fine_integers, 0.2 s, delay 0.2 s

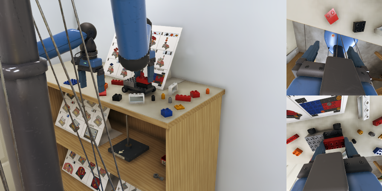R 455 60 74, 0 0 -100, 3 -100 0, 62. L 253 169 66, 0 0 -100, 9 -100 0, 94. Base. Camera -445 -738 458, 69 62 -36, 66 -75 -3
45484,6025,7369,-31372,-493,-78,6235,25299,16930,6604,31379,1392,16,9400,0,0,0

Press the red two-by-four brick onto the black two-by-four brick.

45416,5901,5308,-31382,-502,-56,5236,25364,16930,6576,31379,1391,2,9400,7,-18,-2
